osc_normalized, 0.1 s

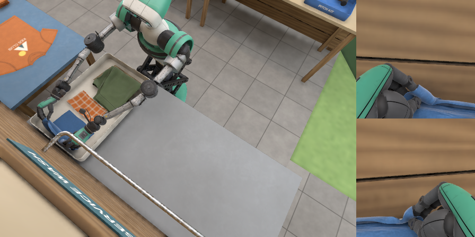R 857 -122 97, 60 52 -61, 80 -39 45, 0, tips 16 46 122, 21 54 126, 5 51 124, -12 48 122, -28 50 109. L 859 76 101, 62 -51 -60, -79 -43 -45, 0, tips 16 -52 120, 23 -57 126, 3 -52 124, -13 -49 122, -28 -51 110. Base. Camera 749 725 1234, -34 -23 -91, -66 75 6

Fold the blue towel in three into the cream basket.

[-0.029, -0.001, -0.019, -0.046, -0.013, 0.051, 1.00, 0.000, 0.000, 0.000, 0.000, 0.000, 0.000, 0.000, 0.000, 0.000, 0.000, 0.000, 0.000, 0.000, 0.000, 0.000, -0.028, -0.001, -0.019, 0.060, -0.001, -0.051, 1.00, 0.000, 0.000, 0.000, 0.000, 0.000, 0.000, 0.000, 0.000, 0.000, 0.000, 0.000, 0.000, 0.000, 0.000, 0.000, 0.000, 0.000, 0.000]
